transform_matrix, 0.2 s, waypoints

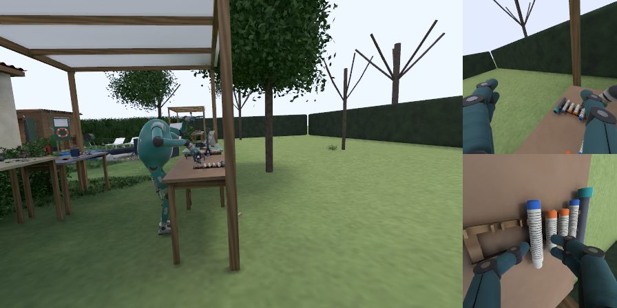R 404 -414 834, 58 -9 -81, 80 -11 59, 33, tips 0 -26 145, 12 25 147, -12 25 147. L 448 19 1263, 54 -84 -7, -82 -51 -25, 126, tips 0 75 145, 12 -74 147, -12 -74 147. Base. Camera 113 -2589 1172, 26 96 -13, 96 -27 -4
right matrix: 0.141 0.801 0.582 0.404 0.990 -0.109 -0.089 -0.414 -0.008 0.589 -0.808 0.834; gripper: 0.033; thumb: 0.000 -0.026 0.145; index: 0.012 0.025 0.147; middle: -0.012 0.025 0.147
left matrix: -0.177 -0.823 0.540 0.448 -0.194 -0.509 -0.839 0.019 0.965 -0.254 -0.069 1.263; gripper: 0.126; thumb: 0.000 0.075 0.145; index: 0.012 -0.074 0.147; middle: -0.012 -0.074 0.147
base: 0.000 0.000 0.000

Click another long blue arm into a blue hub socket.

right matrix: 0.132 0.807 0.576 0.409 0.991 -0.103 -0.082 -0.414 -0.007 0.582 -0.814 0.824; thumb: 0.000 -0.025 0.145; index: 0.012 0.024 0.146; middle: -0.012 0.025 0.146
